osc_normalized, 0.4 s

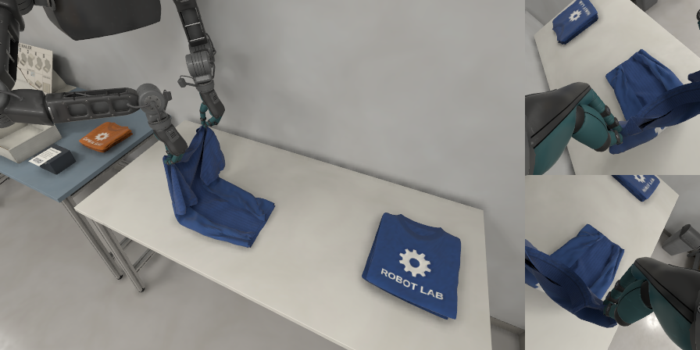R 379 -72 1120, -44 -16 -88, 83 32 -47, 0, tips 17 41 123, 22 51 126, 3 46 125, -12 46 122. L 314 117 1133, -43 -17 -89, -83 -31 46, 0, tips 16 -37 125, 22 -49 125, 4 -47 125, -13 -47 122. Base. Camera 1139 -361 1745, -53 49 -69, 68 73 0

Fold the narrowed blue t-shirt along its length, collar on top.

[-0.069, -0.028, 0.001, 0.000, 0.000, 0.000, 1.00, 0.000, 0.000, 0.000, 0.000, 0.000, 0.000, 0.000, 0.000, 0.000, 0.000, 0.000, 0.000, -0.072, -0.029, 0.000, 0.000, 0.000, 0.000, 1.00, 0.000, 0.000, 0.000, 0.000, 0.000, 0.000, 0.000, 0.000, 0.000, 0.000, 0.000, 0.000, 0.081, 0.034, 0.000]
